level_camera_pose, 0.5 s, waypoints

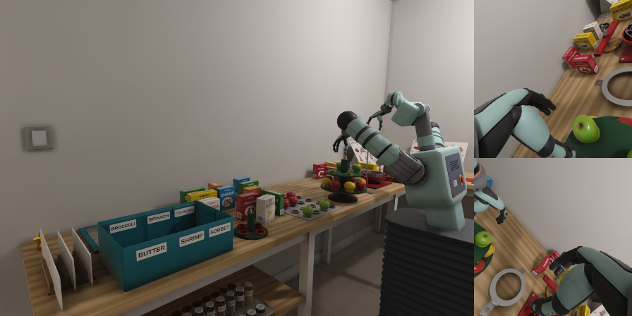R 844 67 1725, 0 100 0, -65 0 76, 51, tips 12 7 104, 18 71 105, 4 71 105. L 622 202 1655, 0 100 0, 38 0 -93, 63, tips 12 -2 105, 18 -77 106, 3 -77 105. Base. Camera 479, 0 15 99, 100 -1 0
R711517681500600500435500576051t500500500i500500500m500500500 L655550664500600500538500407063t500500500i500500500m500500500 B500500500

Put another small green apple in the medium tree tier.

R711517681500600500435500576052t500499500m499500500 L640542639500600500517500402063
